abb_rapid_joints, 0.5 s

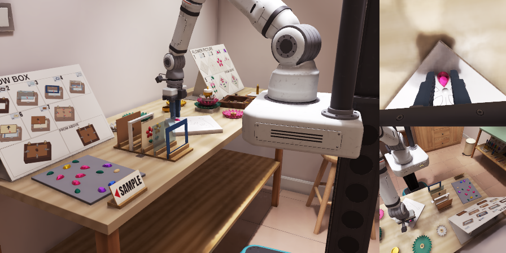R joints 22 50 106 0 24 -11, 540 -191 798, 0 0 -100, -20 -98 0, 23. Torso joints 543. Base. Camera -43 1089 1200, 36 -88 -31, -93 -37 0
MoveAbsJ [21.7,49.7,106.0,0.2,24.5,-10.5], vmax, fine, tool0;
g_MoveTo 22.9;
Set_torso [543.3];
Set_base [0.0,0.0,0.0];

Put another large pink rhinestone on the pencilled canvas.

MoveAbsJ [16.9,38.2,110.2,0.2,31.8,-5.7], vmax, fine, tool0;
